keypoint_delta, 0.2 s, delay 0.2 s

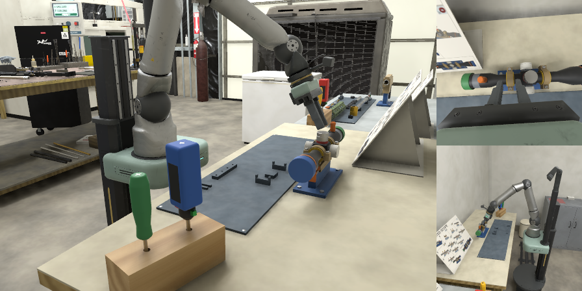R 282 231 942, 41 88 -23, -49 0 -87, 27. Base. Camera 378, 0 30 96, 100 2 0

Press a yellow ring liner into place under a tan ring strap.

R499523499501500499499501500 B500500500
